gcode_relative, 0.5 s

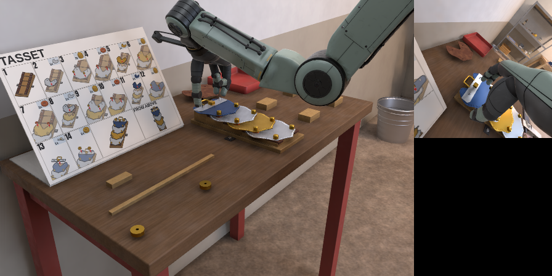R 627 85 893, 0 -1 -100, 26 -97 0, 88, tips 20 5 149, 31 111 150, 8 112 150, -13 48 80. Base. Camera -190 783 1277, 69 -58 -43, -65 -76 -1

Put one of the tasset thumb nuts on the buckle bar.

G91 G1 X-48.7 Y64.5 Z-5.4 A-0.1 B0.0 C14.3 S48.9
M100 (thumb) 0.0 15.9 0.0
M100 (index) -0.3 -17.5 0.5
M100 (middle) 0.9 -17.7 0.0
